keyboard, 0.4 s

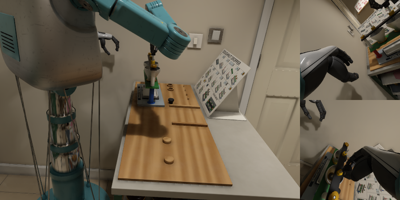R 32 252 1183, 0 100 0, 23 0 97, 23, tips 15 27 124, 21 65 125, 4 65 125. L -204 320 1404, 39 91 16, -85 42 -33, 39, tips 15 -20 125, 21 -73 126, 4 -74 125. Base. Camera 532, 3 41 91, 100 -7 0

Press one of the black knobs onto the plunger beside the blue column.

R> f7 x15 thumb 1 0 0 middle 0 -1 -1
